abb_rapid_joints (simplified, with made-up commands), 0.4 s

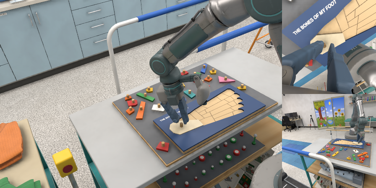R joints -21 21 114 -6 59 -105, 430 129 869, -18 -16 -97, -75 -61 25, 17. Torso joints 54. Base. Camera -133 571 1508, 73 -36 -58, -51 -85 -11
MoveAbsJ [-20.8,20.7,114.0,-5.9,58.7,-105.0], v10, fine, tool0;
g_MoveTo 17.2;
Set_torso [54.3];
Set_base [0.0,0.0,0.0];

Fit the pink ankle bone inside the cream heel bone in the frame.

MoveAbsJ [-10.2,21.1,111.2,-5.9,60.9,-106.0], v200, fine, tool0;
Set_base [0.1,-0.1,0.0];
